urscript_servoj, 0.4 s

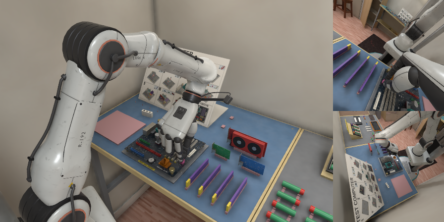R joints -11 24 98 -40 117 140, 471 52 58, -1 -1 -100, -98 -21 1, 0, tips 21 57 177, 23 75 179, 9 62 106, -14 57 94, -30 56 84. Torso joints 406. Base. Camera 65 -424 667, 49 67 -56, 79 -61 -4
servoj([-0.1865, 0.4169, 1.7145, -0.7022, 2.0432, 2.4384])
rq_move(255)
set_thumb([0.021, 0.057, 0.177])
set_index([0.023, 0.075, 0.179])
set_middle([0.009, 0.062, 0.106])
set_ring([-0.014, 0.057, 0.094])
set_little([-0.030, 0.056, 0.084])
set_torso([0.406])
set_base([0.000, 0.000, 0.0000])

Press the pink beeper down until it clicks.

servoj([-0.1857, 0.4328, 1.7315, -0.6668, 1.9795, 2.4715])
set_thumb([0.023, 0.073, 0.171])
set_index([0.026, 0.056, 0.172])
set_middle([0.009, 0.062, 0.099])
set_ring([-0.014, 0.058, 0.088])
set_little([-0.029, 0.056, 0.080])
set_torso([0.405])
set_base([0.000, 0.000, -0.0004])
